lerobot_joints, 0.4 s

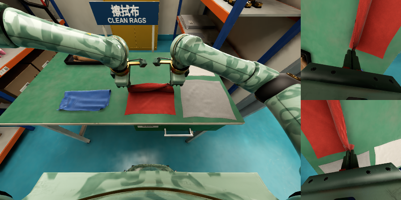R joints 83 29 -71 108 104 -123 24, 528 -108 897, 27 -1 -96, 96 0 27, 2. L joints 122 27 -119 110 105 -75 15, 522 109 896, 28 0 -96, -96 -1 -28, 2. Torso joints 242. Base. Head 0 56. Camera 179 0 1263, 56 0 -83, 0 -100 0
{"right_j1.pos": 83.4, "right_j2.pos": 29.3, "right_j3.pos": -71.4, "right_j4.pos": 108.1, "right_j5.pos": 104.1, "right_j6.pos": -123.1, "right_j7.pos": 24.3, "right_grip.pos": 1, "left_j1.pos": 122.2, "left_j2.pos": 27.2, "left_j3.pos": -118.8, "left_j4.pos": 110.2, "left_j5.pos": 104.5, "left_j6.pos": -74.6, "left_j7.pos": 14.9, "left_grip.pos": 1, "t1.pos": 242.0, "forward.pos": 0.0, "left.pos": 0.0, "turn_left.pos": 0.0, "pan.pos": 0.0, "tilt.pos": 56.1}

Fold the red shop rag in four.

{"right_j1.pos": 81.9, "right_j2.pos": 33.8, "right_j3.pos": -77.0, "right_j4.pos": 127.1, "right_j5.pos": 97.0, "right_j6.pos": -125.1, "right_j7.pos": 39.5, "right_grip.pos": 0, "left_j1.pos": 124.9, "left_j2.pos": 27.8, "left_j3.pos": -122.6, "left_j4.pos": 128.8, "left_j5.pos": 88.7, "left_j6.pos": -76.9, "left_j7.pos": 38.4, "left_grip.pos": 0, "t1.pos": 241.8, "forward.pos": 0.0, "left.pos": 0.0, "turn_left.pos": 0.0, "pan.pos": 0.1, "tilt.pos": 56.1}
